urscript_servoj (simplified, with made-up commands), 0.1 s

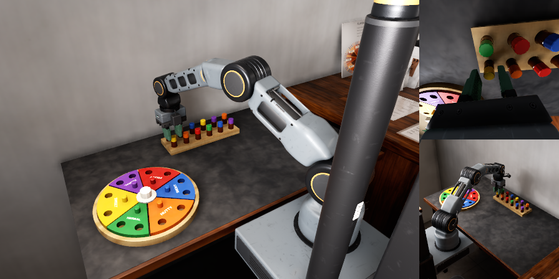R joints -16 52 61 0 67 11, 629 164 71, 0 0 -100, 10 -100 0, 34. Torso joints 480. Base. Camera -251 493 621, 74 -41 -53, -50 -87 -3
servoj([-0.2803, 0.9091, 1.0639, -0.0004, 1.1728, 0.1846])
rq_move(162)
set_torso([0.480])
set_base([0.000, 0.000, 0.0000])

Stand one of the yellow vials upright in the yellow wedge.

servoj([-0.2763, 0.9196, 1.0803, 0.0071, 1.1402, 0.1774])
rq_move(255)
